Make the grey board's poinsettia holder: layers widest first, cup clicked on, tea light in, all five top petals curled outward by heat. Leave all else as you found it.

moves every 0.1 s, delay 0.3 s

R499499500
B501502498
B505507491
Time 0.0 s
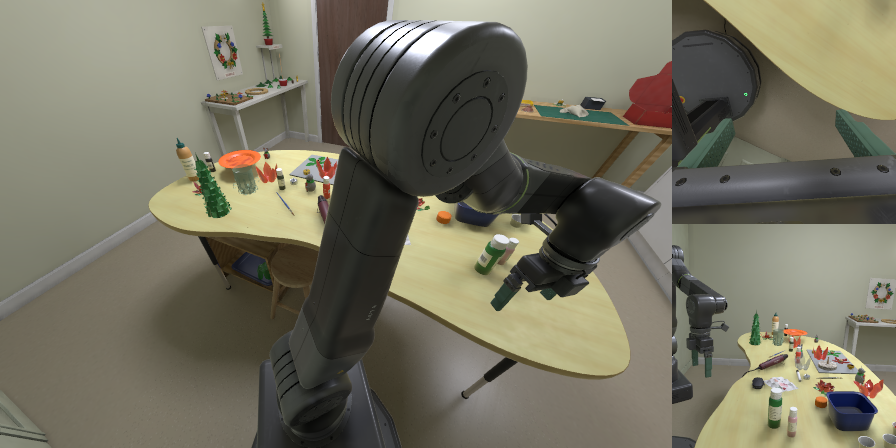C541 R595613317500600500598500521110e513515298

B510515482
B516523473
B521530465
B526536457
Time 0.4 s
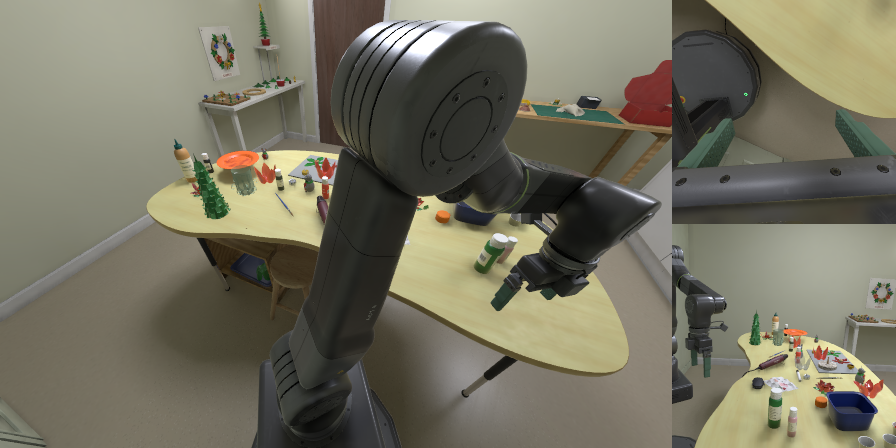C541 R594613317500600500598500521110e512515298

R499500501 B530541450
B533545444
B537549439
B539552435
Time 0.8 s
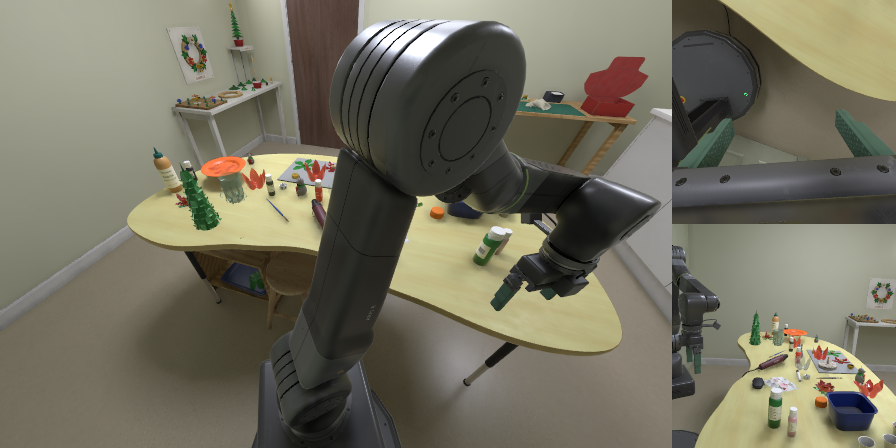C541 R594613317500600500598500521110e512515298

B541555433
B542556431
B543556430
B542555431
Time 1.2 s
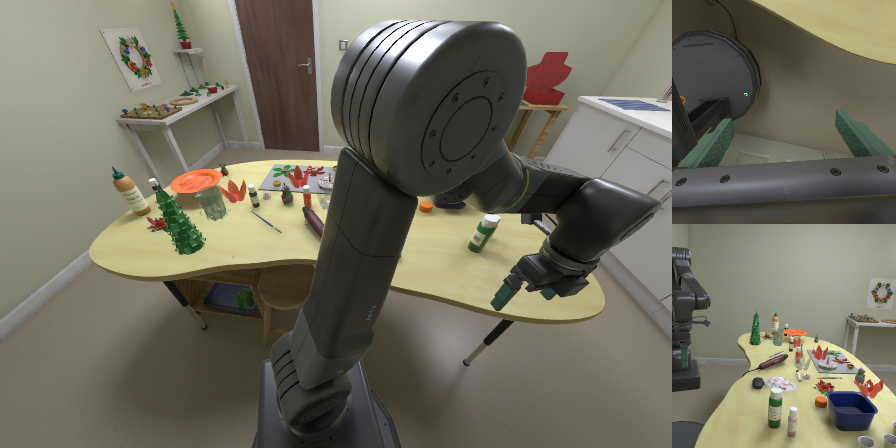C541 R594613317500600500598500521110e513515298

B541554434
B538551437
B535548441
B532543446
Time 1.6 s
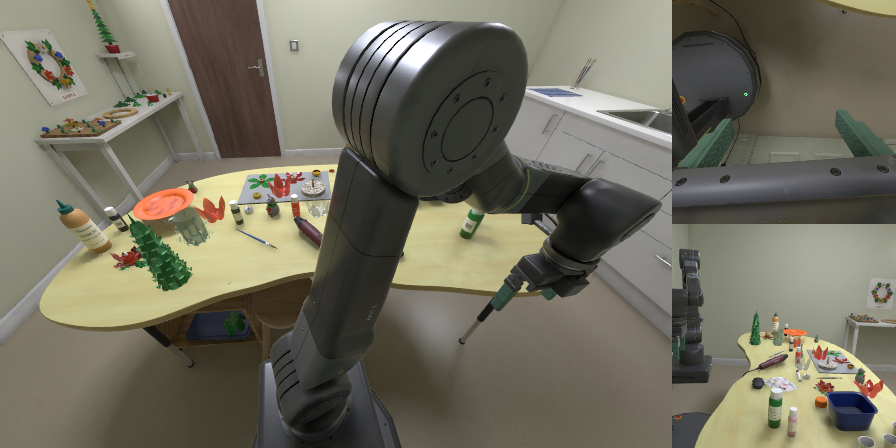C541 R595613317500600500598500521110e513515298

B528539452
B524533460
B519527468
B514519476
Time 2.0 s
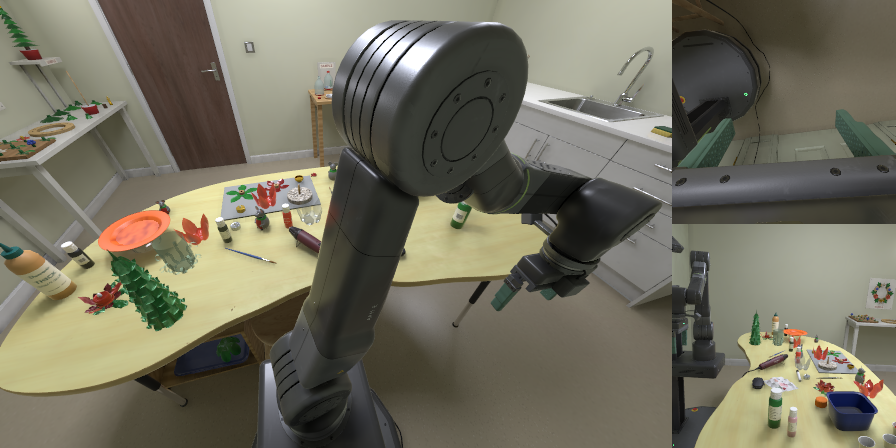C541 R595613317500600500598500521110e513515298

B508512485
hold
hold
hold
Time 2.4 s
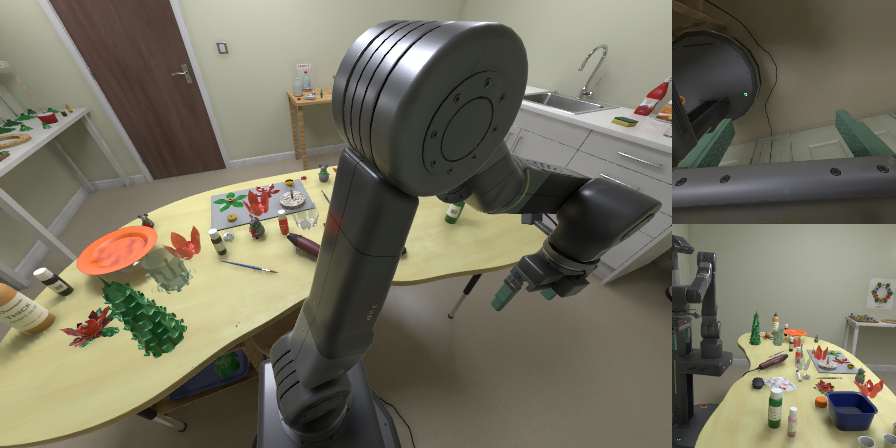C541 R595613317500600500598500521110e514515298

hold
hold
hold
R499495500e500495500
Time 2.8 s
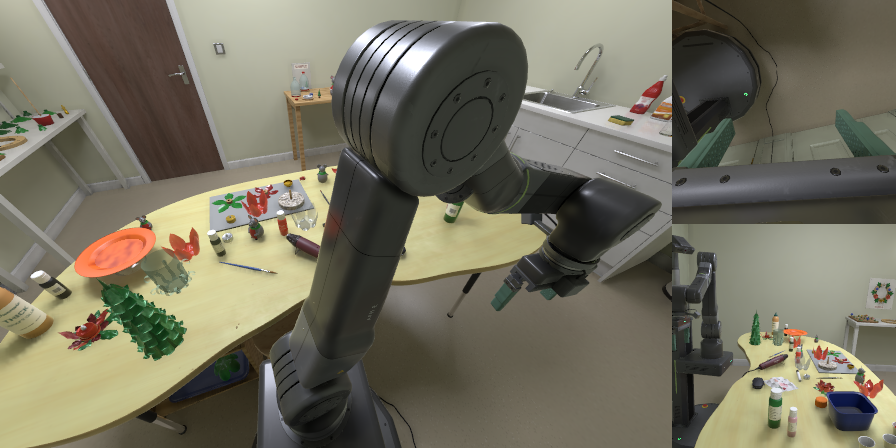C541 R595613317500600500598500521110e513515298

R499487500e500488500
R499479500e500481500
R499474500e499478500
R499473500e499478499
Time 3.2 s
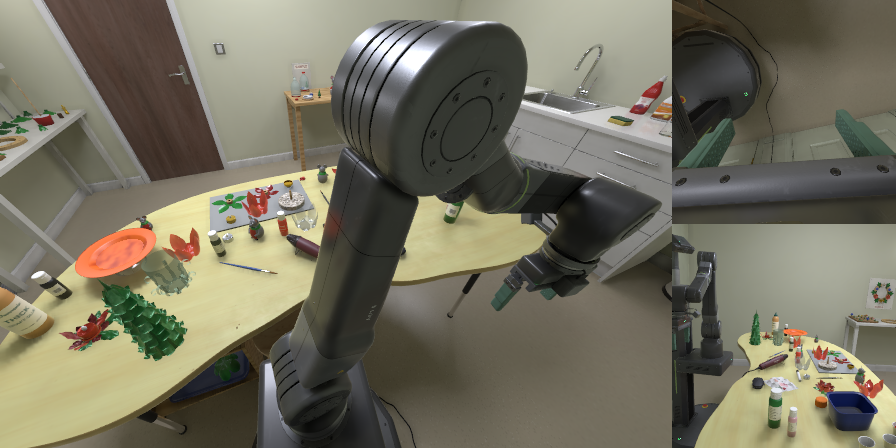C541 R594613317500600500598500521110e513515298

R499476500e499479500
R499480500e501480500
R499481500e501480500
R499483500e502480501
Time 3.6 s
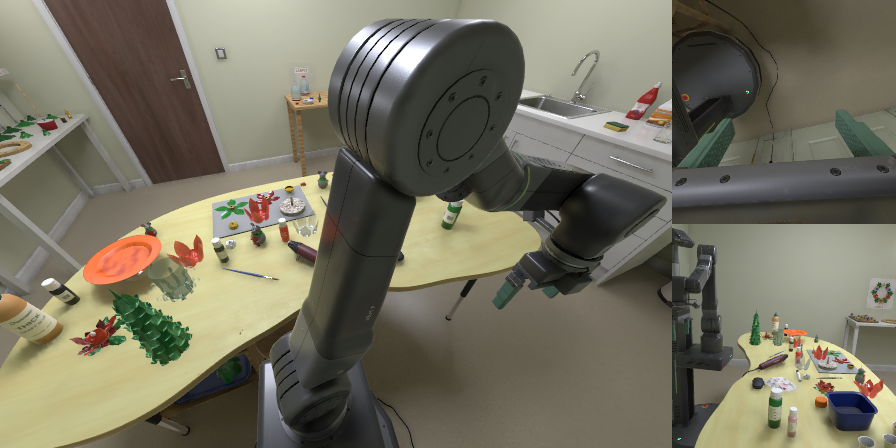C541 R595611317500600500598500521110e512514298

R498489500e503484501
hold
R499500501
hold
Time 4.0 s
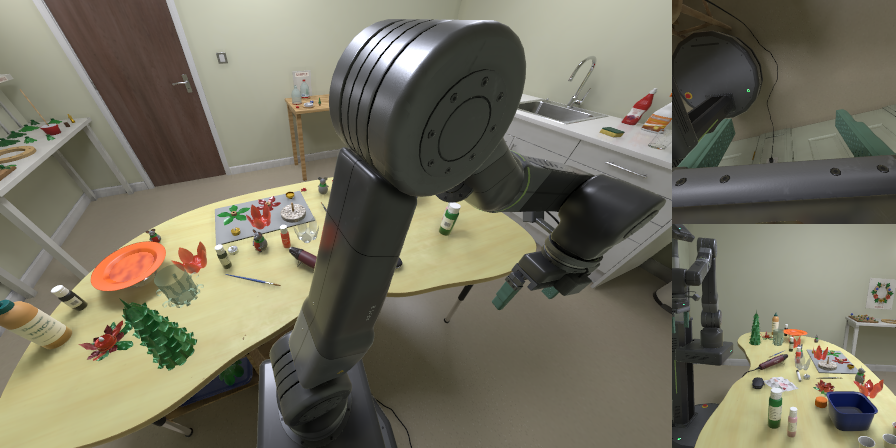C541 R594613317500600500598500521110e513515298

hold
R497499501500500500460
R487502509500500500460
R475505519500500500460
R465507527
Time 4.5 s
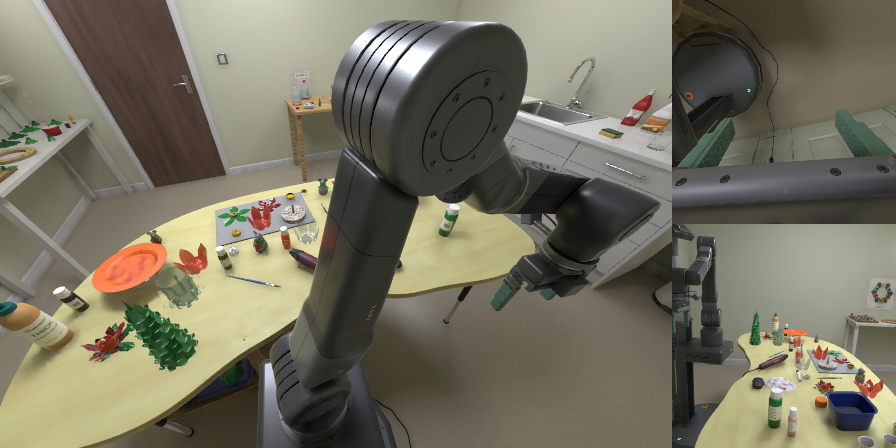C541 R594613317500600500598500521110e513515298

R460508531500499500460
R458509533500499500461
R457509533
R457509533501499500500
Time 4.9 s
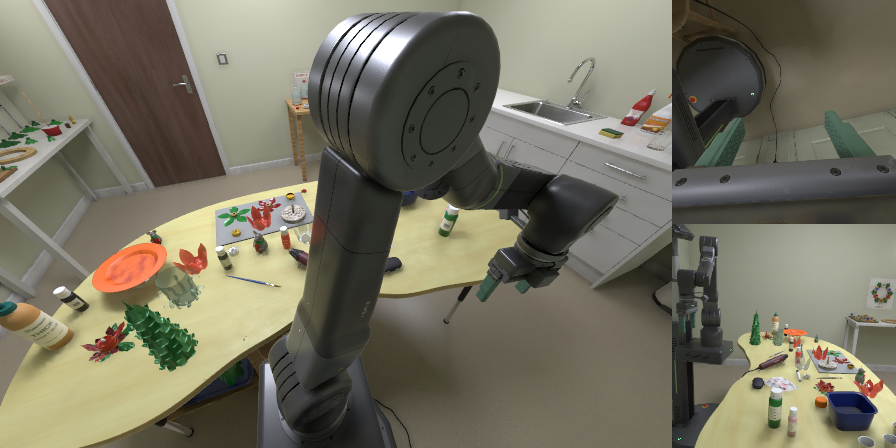C541 R583616326500600500598500521070e505513298

R457509533
R457509534
R457509534
R458509533500499501500
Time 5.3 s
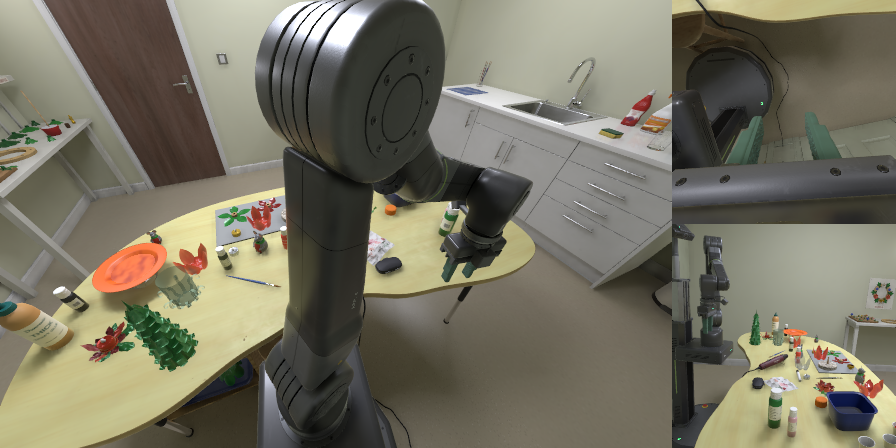C541 R565620340500600500597500522037e498512298

R458509533
R457510533
R457510534501499500500
R458510534
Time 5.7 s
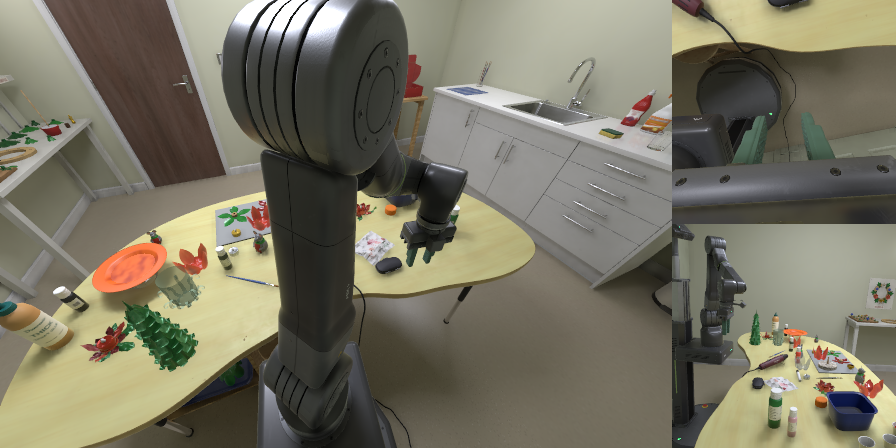C541 R548624354500600499597500523037e495512300

R458509534
R458509534
R458509534500499501500
R458509533
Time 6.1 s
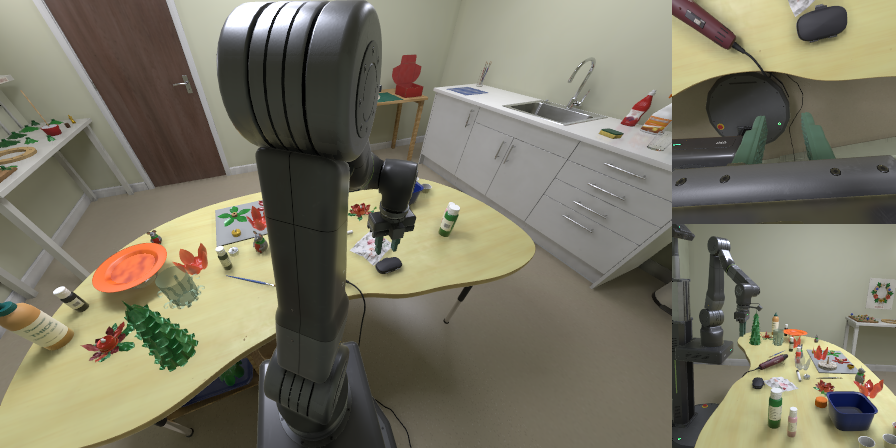C541 R529628368501600500597499524037e492513306

R458509534
R457510534
R458510534501499500500
R458509534
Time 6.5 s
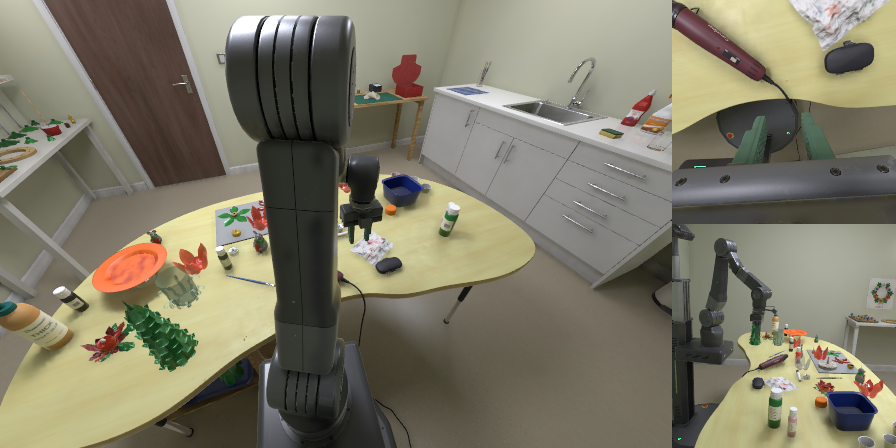C541 R511632382500600499597500525037e489515316

R458509533
R458510533
R458510533500499501500
R459509533
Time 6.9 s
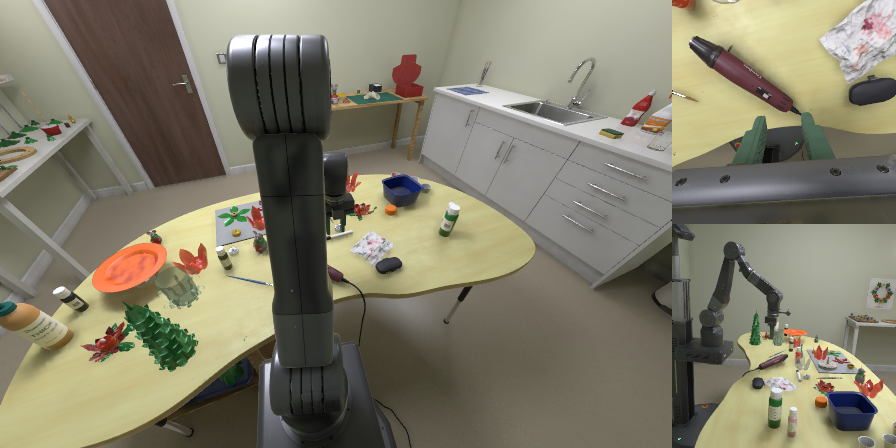C541 R493637397501600500597499526037e482519328

R459509533
R458509533501499500500
R458509533
R459509532
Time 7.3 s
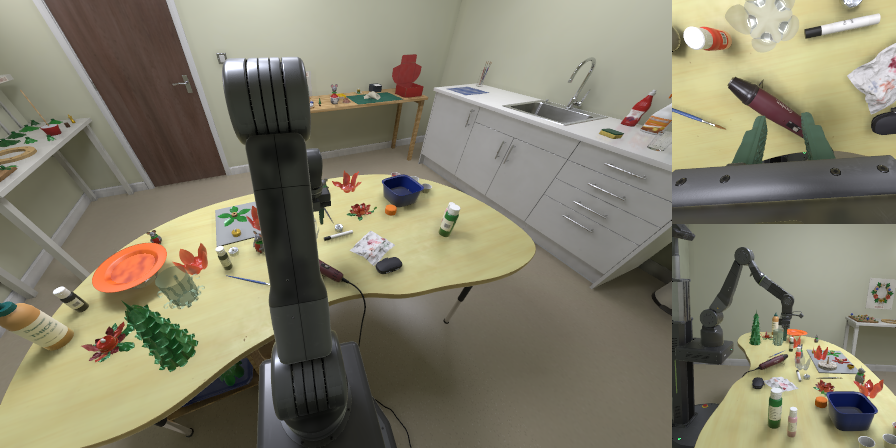C541 R475641411501600499596500527037e474526340

R459509532
R459509532500499501500
R459509532
R459509532
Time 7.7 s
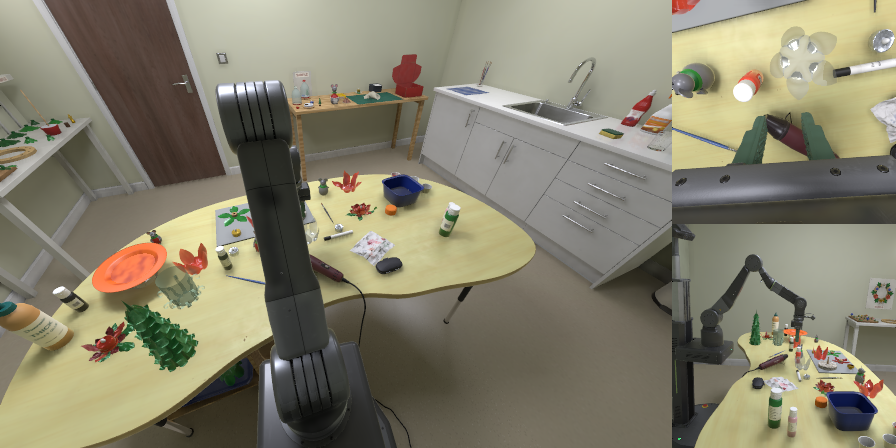C541 R457645425501600500596499527037e464536351

R458509532501499500500
R459509532
R461509531
R467507526
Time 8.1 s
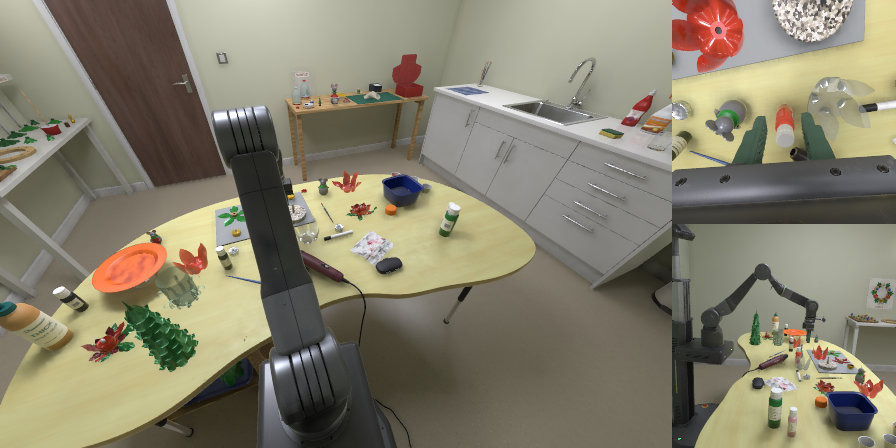C541 R439649439501600499596500528037e454549361

R475505520
R487502510
hold
hold
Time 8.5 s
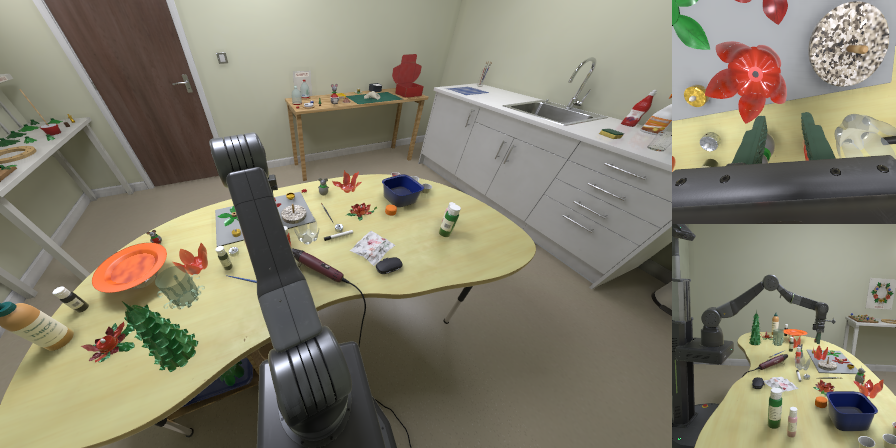C541 R424653452501600500596499529037e446564368

hold
hold
hold
R502498499
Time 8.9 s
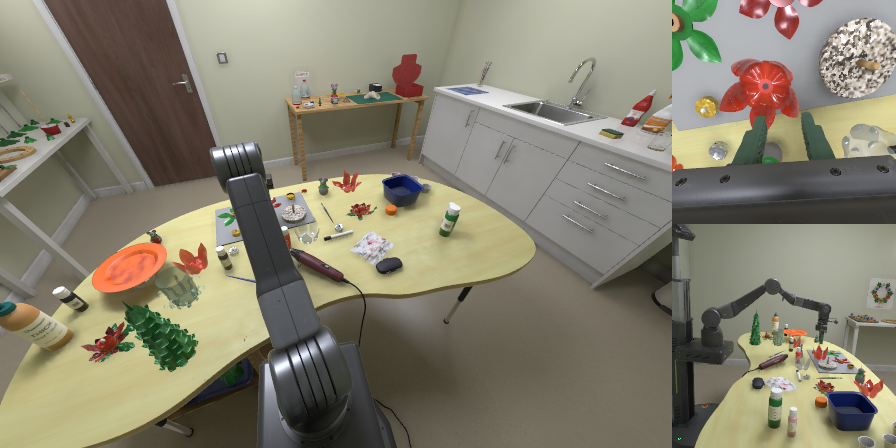C541 R421654453501600500596499529037e445565369

hold
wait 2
R494500501502498501500
R484500504504497502500
R472502508508496503500
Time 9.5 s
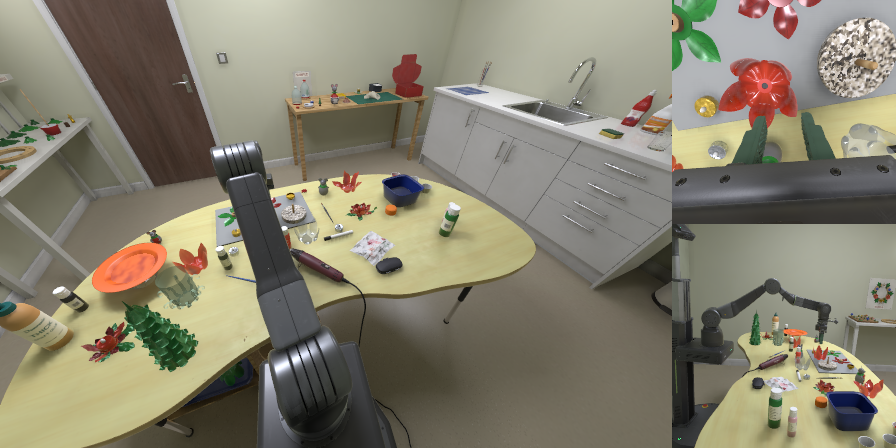C541 R422653453501600500596499529037e446564369

R462504511510495504500
R456506512512494505500
R455507514512493505500
R455508513512493505500
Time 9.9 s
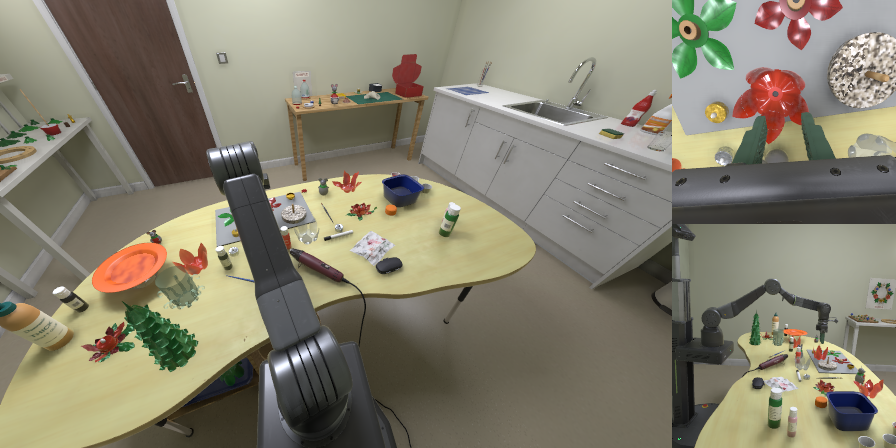C541 R413654456497600508594500534037e441566368

R456511513512494506500
R459514512512494506500
R464517510511494506500
R475517507509495505500
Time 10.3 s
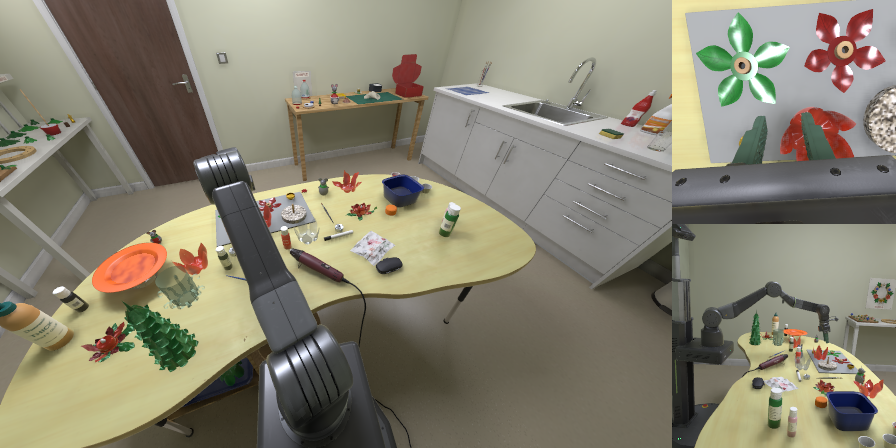C541 R393658462489596524590500543037e433573367

R487516504507497504500
R496509502504498502500
hold
R501499499
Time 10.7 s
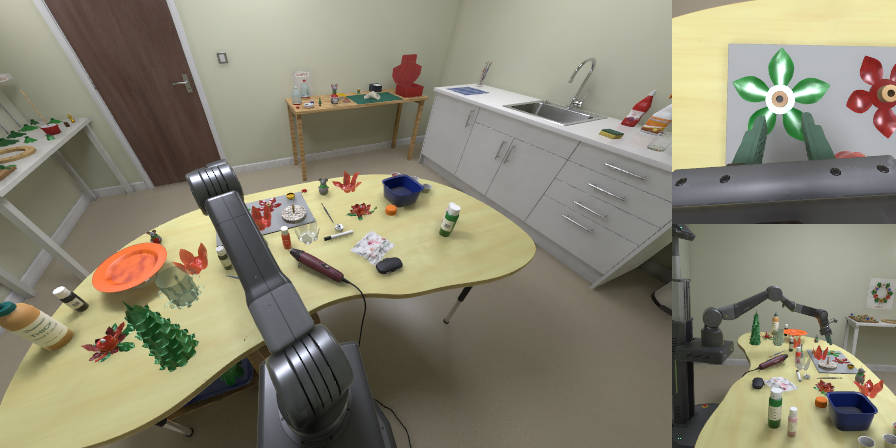C541 R380665466479591536587500550037e429578366

hold
R501501500
R498510504
R496520508
R494525510
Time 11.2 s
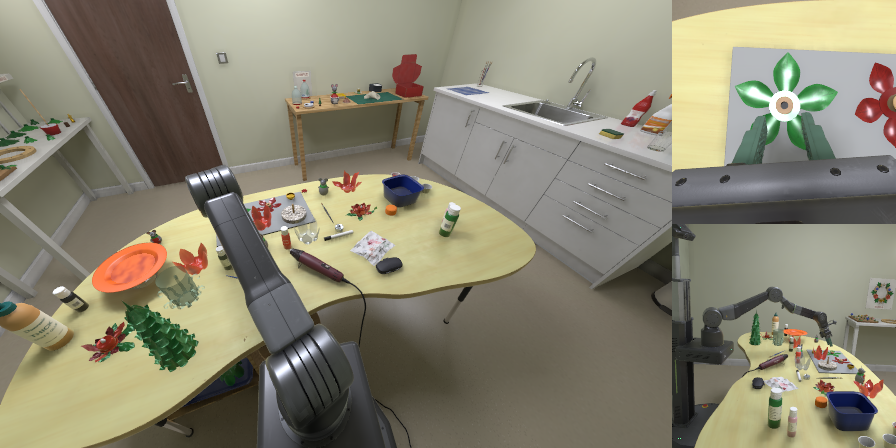C541 R379667466478590538586500551037e428579367

R495524510
R496519508
R497513506
R499506502
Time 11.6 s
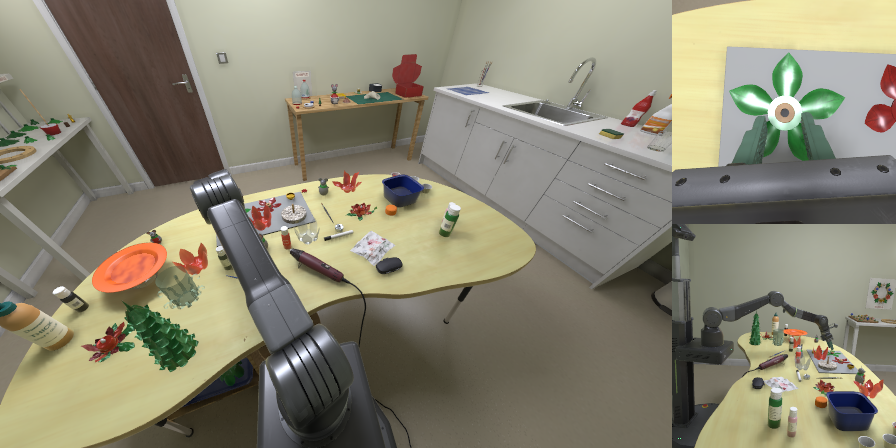C541 R376676470478590538586500551037e426591370

hold
R501498499
R501499500500501501497
R501499500
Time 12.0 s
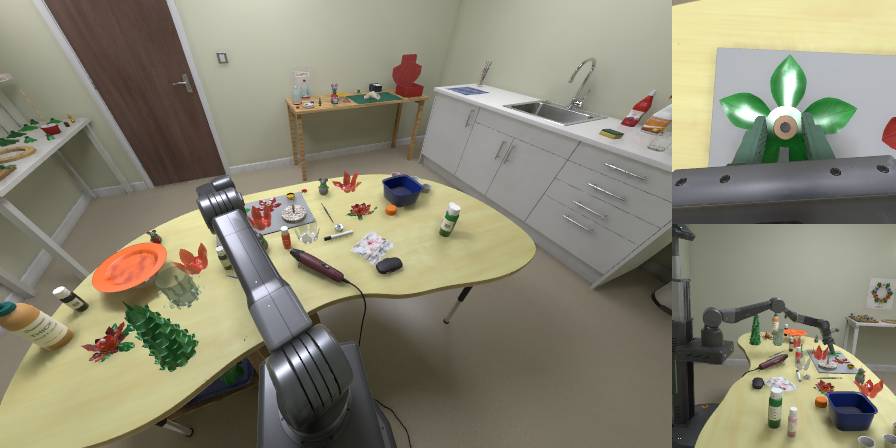C541 R375682472478590538586500551037e426597371

R501499499500500500500
R501498499
R501498499500500500497
hold
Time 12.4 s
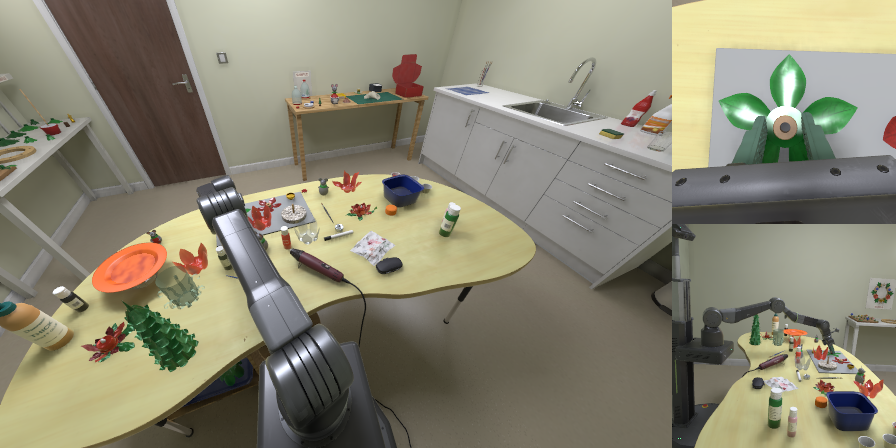C541 R375682472478590538587500550034e426597371

R501499499500500500497
hold
R501499499500500500497
hold
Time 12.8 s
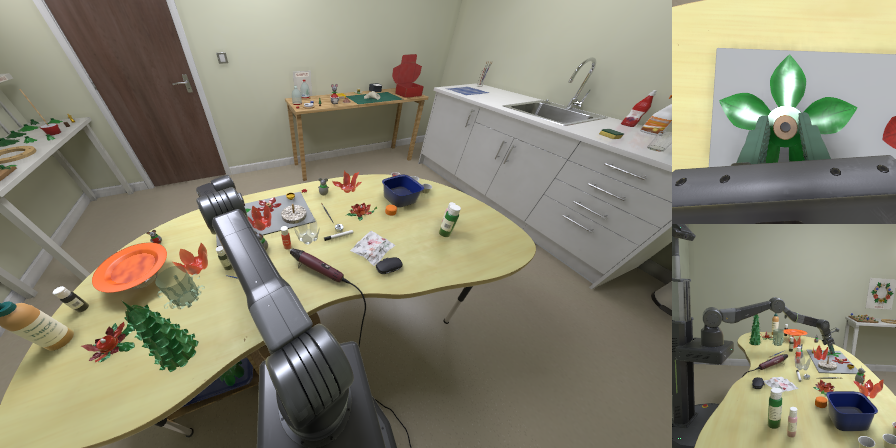C541 R375681472478590538587500550028e426597371

R501499499500500500497
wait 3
R502483500500501500500
R503467500500503500500
R506453499501505501500
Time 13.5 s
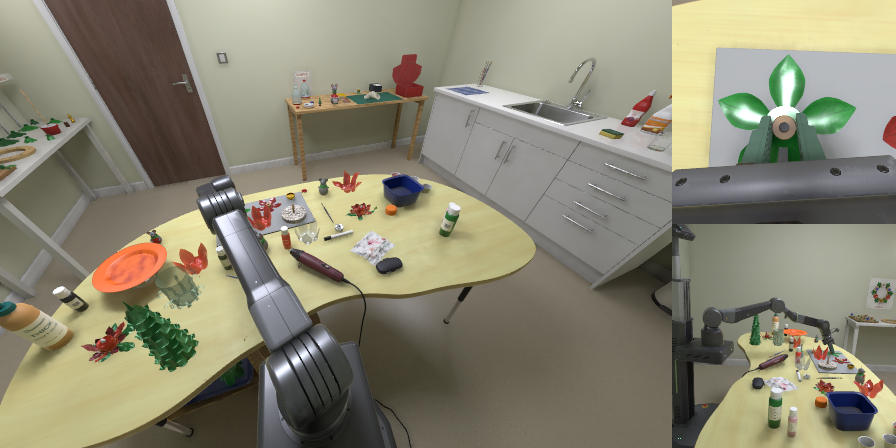C541 R375682472478590538587500550025e425597371

R510449499500506500500
R516446500500506500500
R521449500500506500500
R530454499500507500500
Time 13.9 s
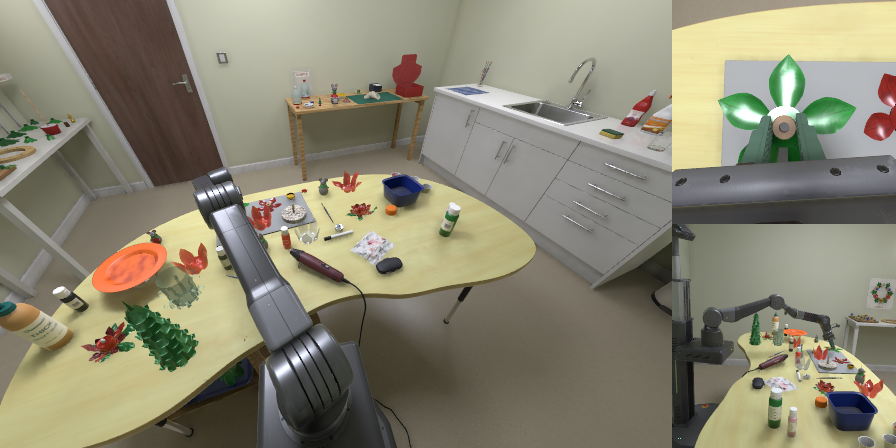C541 R377667472480590539589500546025e427586369

R538461499500507500500
R546471500500506500500
R551481500500506500500
R554492500500507500500
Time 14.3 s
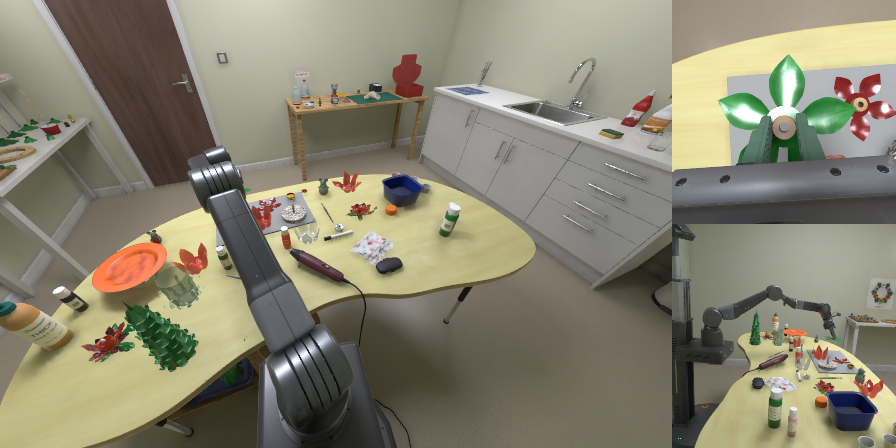C541 R387647472484590541593500537025e434570366

R555500500500507500500
R555508500500506500500
R553513499500506500500
R551519499500507500500
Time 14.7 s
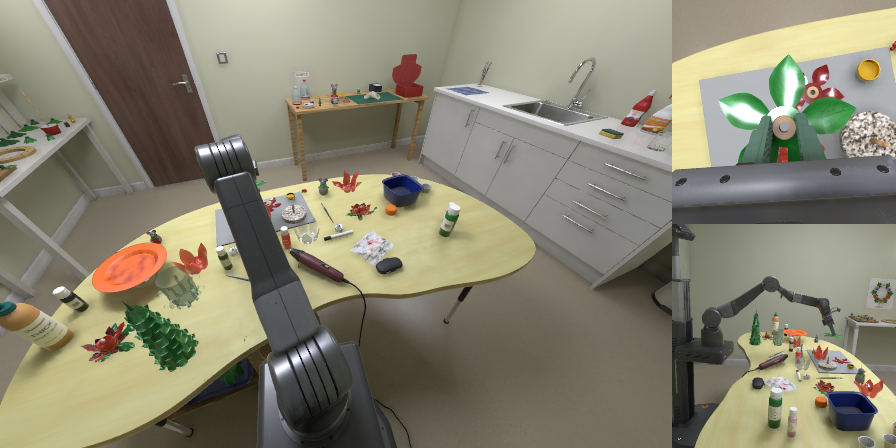C541 R409640473488590542596500527025e445558364

R550522500500507499500
R547528499499506499500
R542531499500506500500
R530529499500505500500
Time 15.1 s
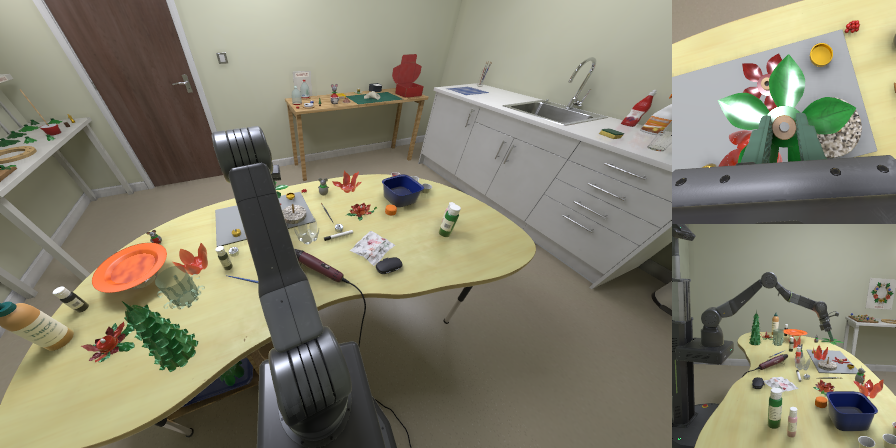C541 R431647473492590543598501518025e454555366

R517523499500504500500
R507513499
hold
hold
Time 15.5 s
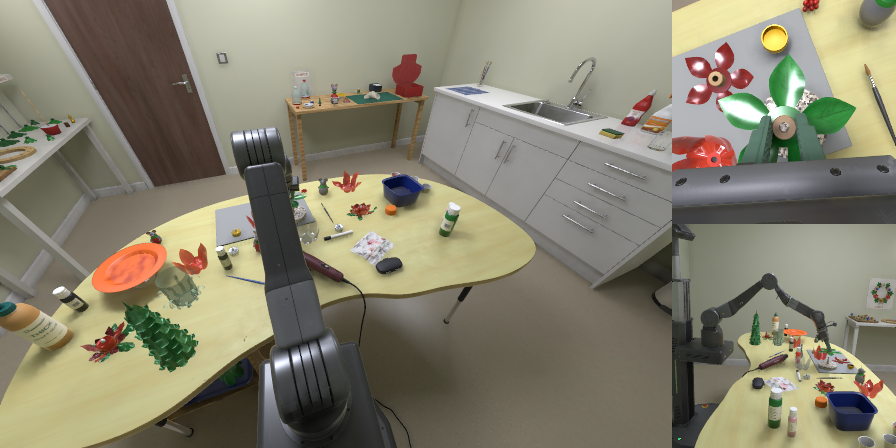C541 R446660473495590543599500510025e459558370

hold
hold
hold
hold
R499499499
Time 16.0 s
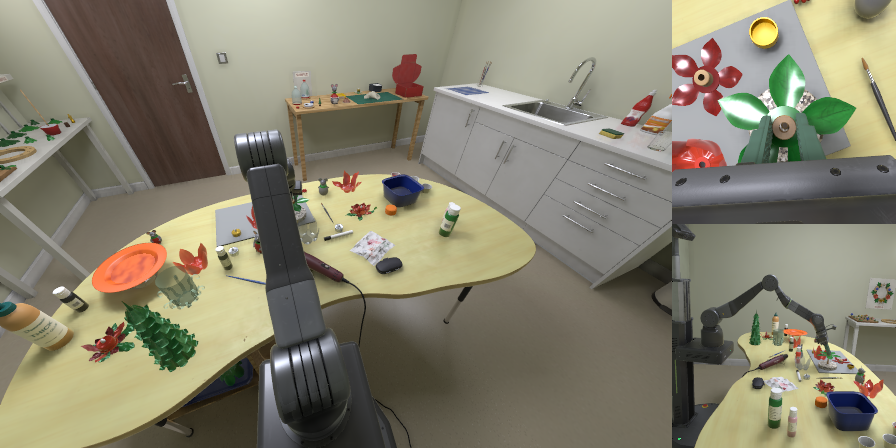C541 R447662473496590544600500509025e459559371

hold
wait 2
R501503500
R501507500
R501511500
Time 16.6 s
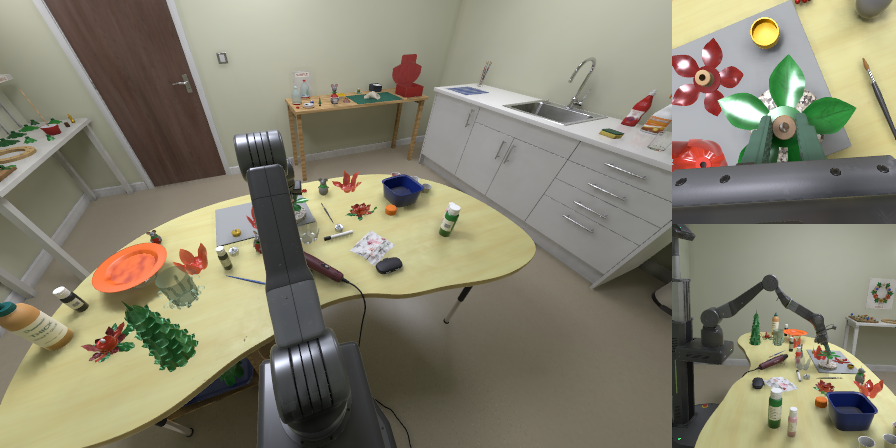C541 R447662473496590544600500509025e459559371

R500513500
R500518499
R500520499
R500520499
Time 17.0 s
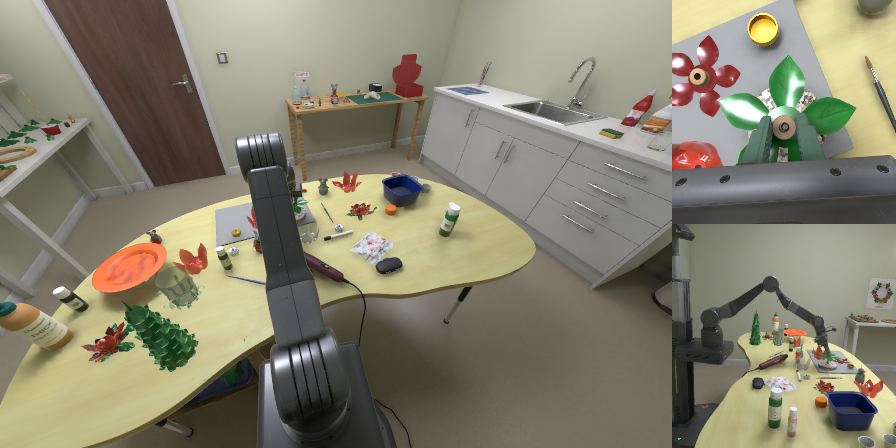C541 R447667474496590543600500509026e458561372

R500517499
R500509499
hold
hold
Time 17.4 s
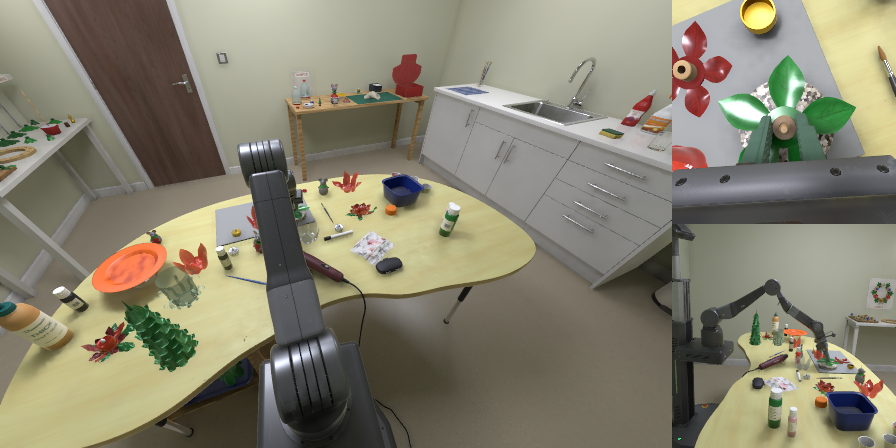C541 R447675473496590543600500509026e457566375

R500499499500500500515
hold
hold
hold
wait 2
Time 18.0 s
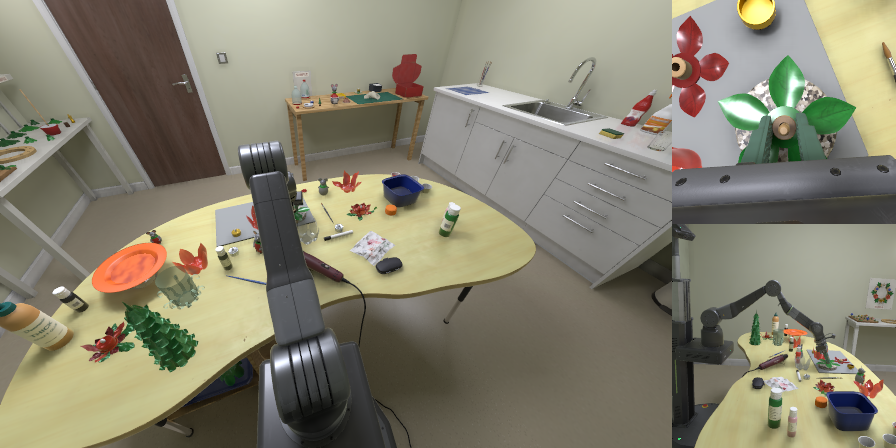C541 R447676473496590544600500509027e457567375

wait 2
R501486500
R501473500
R500465501501501500500
R499466503503501500520
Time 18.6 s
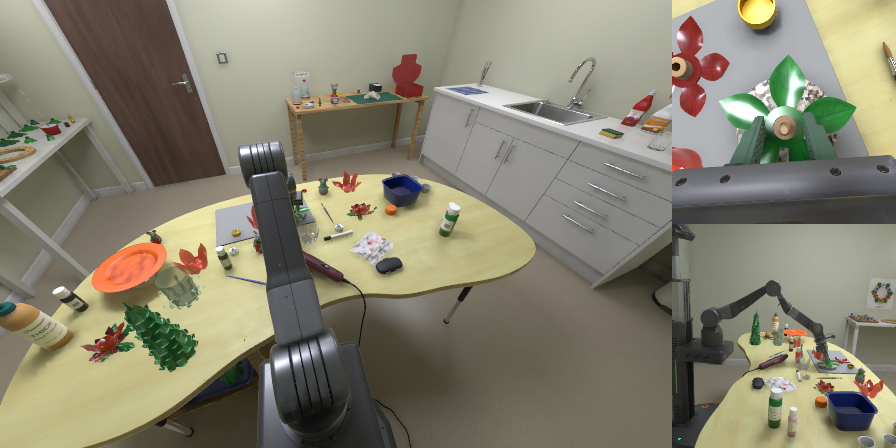C541 R447674473496590543600500509040e457566374

R495472511505501500500
R491480521506502500500
R487490533507503500500
R484498540509503501500
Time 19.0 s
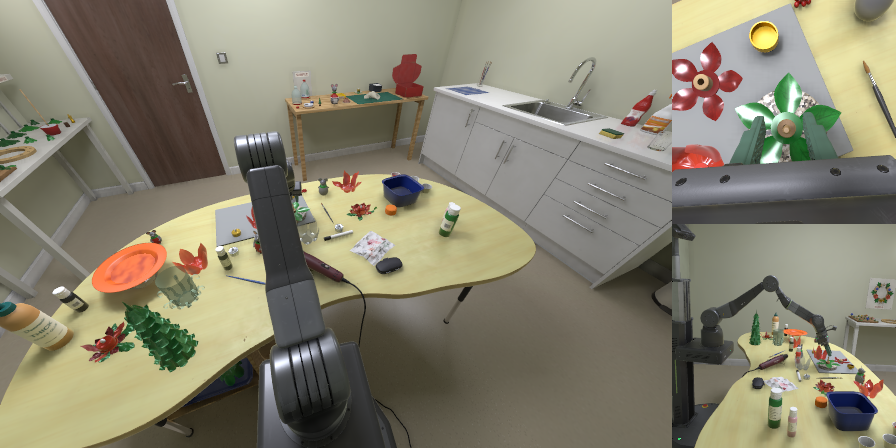C541 R446660476496588547600500508040e458559371

R484509539510503501500
R487516534510503500500
R491520523508503500500
R495518512506502501500
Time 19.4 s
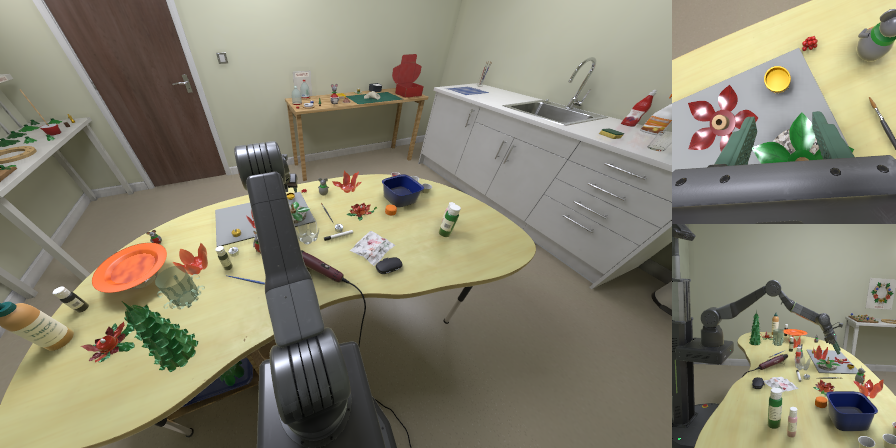C541 R440660491498582557600500503060e454571376

R499511504
R500503500502500500500
hold
R500499499
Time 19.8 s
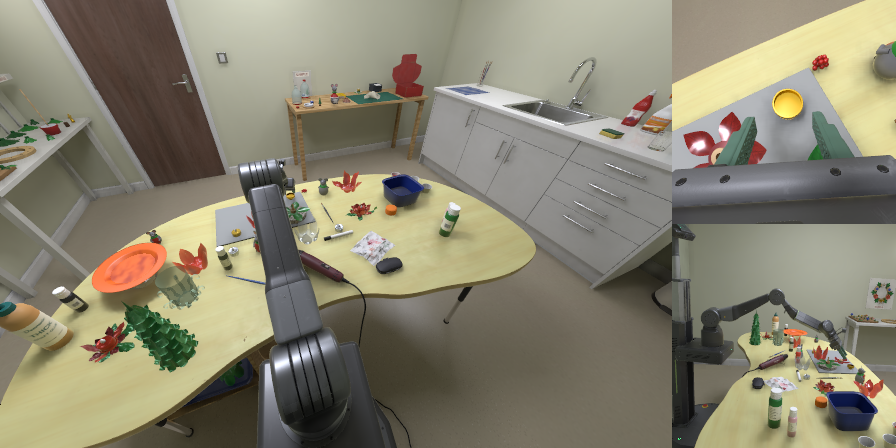C541 R437667498500577564600500500060e452581380

R501501501
R502509508
R503517515
R503522519
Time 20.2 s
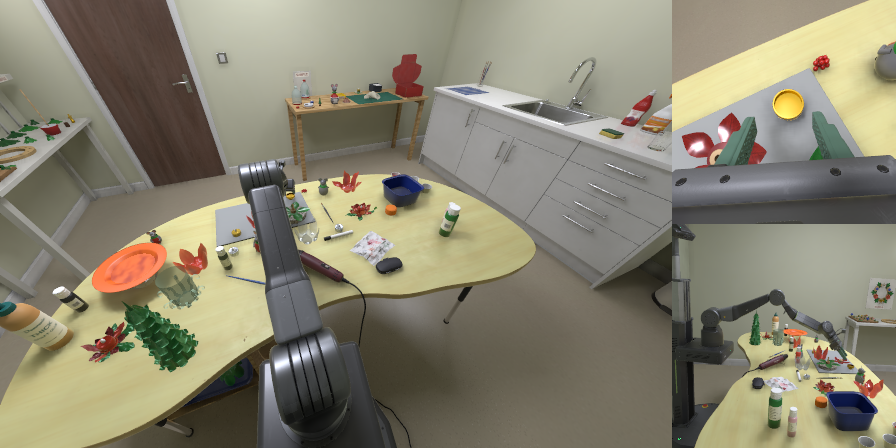C541 R437667499500576564600500500060e452581380

R503521518
R502517514
R501511510
R500505505
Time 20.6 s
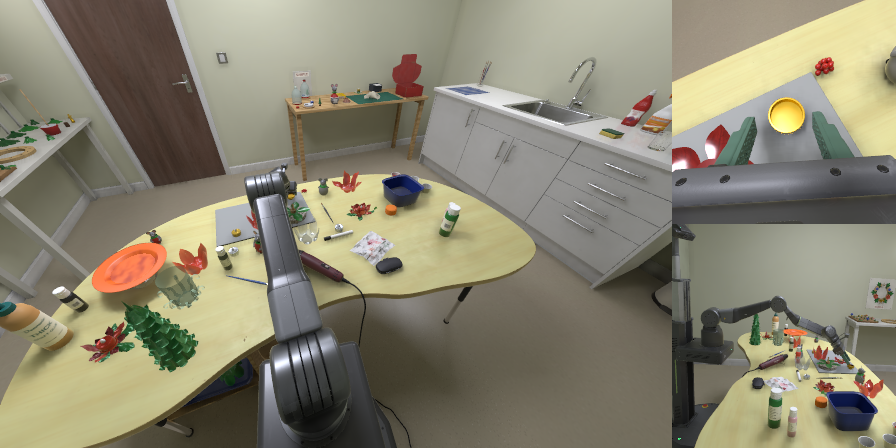C541 R438676506500577564600500500060e452595385

hold
hold
R501498499500500500460
R501499499500500500460
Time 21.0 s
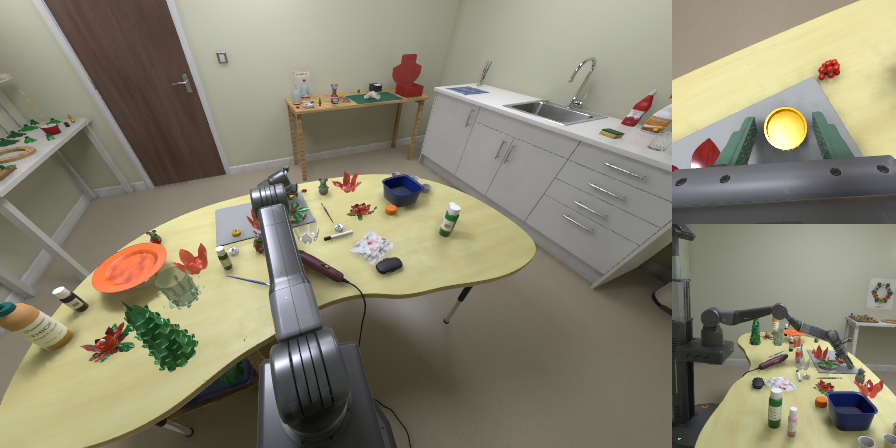C541 R438680509500577564600500500060e452602386

R500499499500500500460
R500499499500500500460
R500499499500500500490
R501499498500500500490
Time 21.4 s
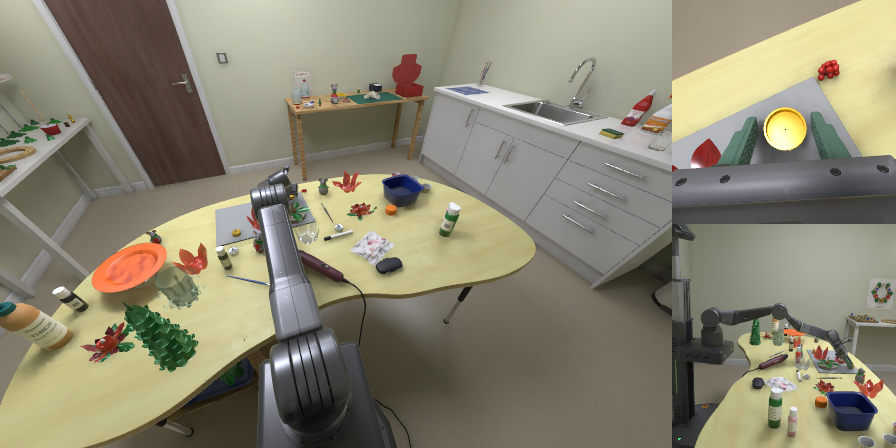C541 R438679509500577564600500500045e452602386

R501499498500500500490
hold
hold
hold
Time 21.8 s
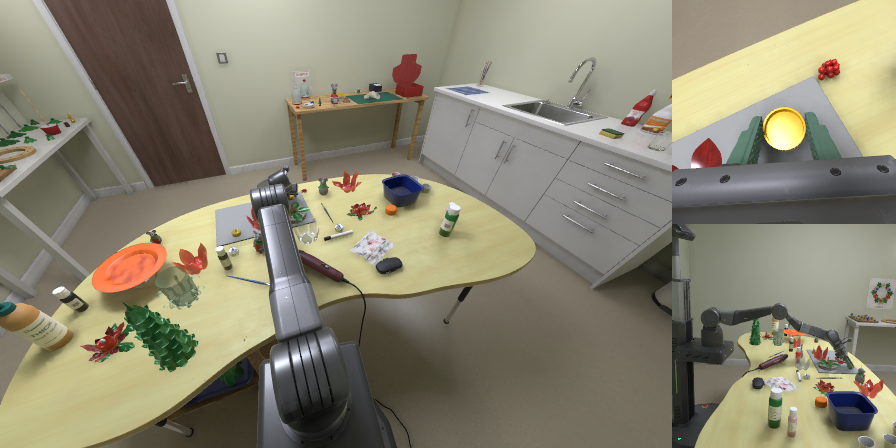C541 R438679509500577564600500500045e452602386

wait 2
R497487497500497500500
R492476493500494500500
R483469483500490500500
R475471473500487500500
R468473466500485500500
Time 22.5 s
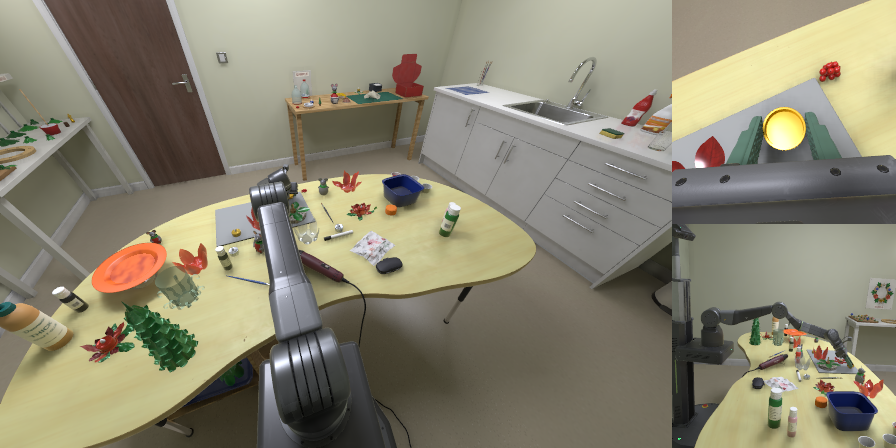C541 R436675508497577564600500505045e452597385

R465478463500484500500
R464482462500484500500
R463485462499485500500
R462488461499484500500
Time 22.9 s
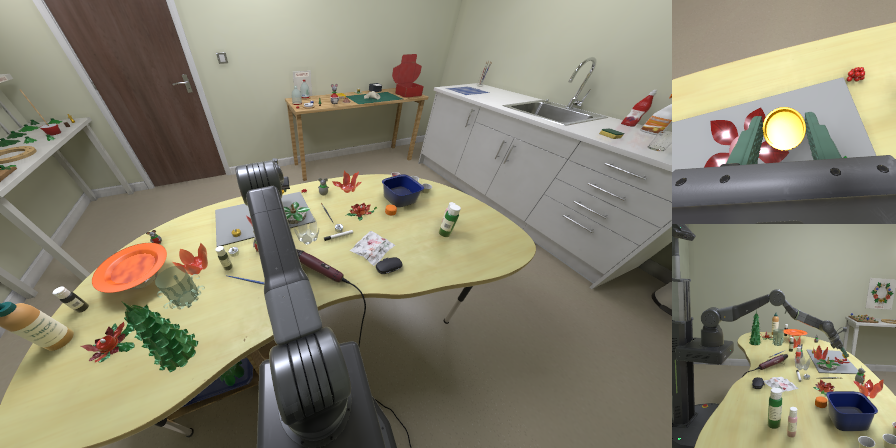C541 R424664495484576563597499526045e449577377

R462491460499484500500
R463493460500484501500
R462495460500484501500
R463498459500484500500
